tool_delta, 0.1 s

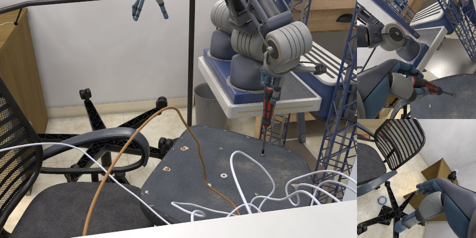R -89 337 1221, 0 100 0, -98 0 -18, 81, tips 13 -10 103, 18 89 104, 3 90 105, -11 90 102. L 246 441 856, 0 100 5, -3 5 -100, 20, tips 12 -21 104, 20 -51 105, 4 -55 105, -8 -37 46. Camera 1289, 0 51 86, 100 -1 0

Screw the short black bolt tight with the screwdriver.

R500500500500500500500 L499500501501500501485t497479493i500502499m501516492r500500501
